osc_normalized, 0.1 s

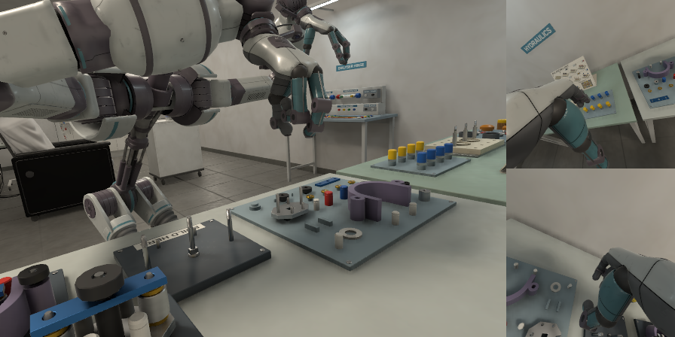R 726 -232 178, 0 -1 -100, 83 -56 1, 31, tips 24 22 137, 24 93 137, 8 55 93. L 544 375 347, 1 0 -100, -100 0 -1, 119, tips 22 14 152, 30 -130 154, 6 -130 154. Camera 941 -677 241, -55 80 -23, 83 55 -7

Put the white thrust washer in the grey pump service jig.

[0.105, 0.044, -0.134, 0.001, 0.002, -0.101, 0.56, -0.003, 0.004, 0.019, -0.003, -0.008, 0.006, 0.000, 0.000, 0.000, -0.010, 0.006, -0.001, 0.000, 0.000, 0.000, -1.00, 0.000, 0.000, 0.000, 0.000, 0.000, 0.000, 0.000, 0.000, 0.000]
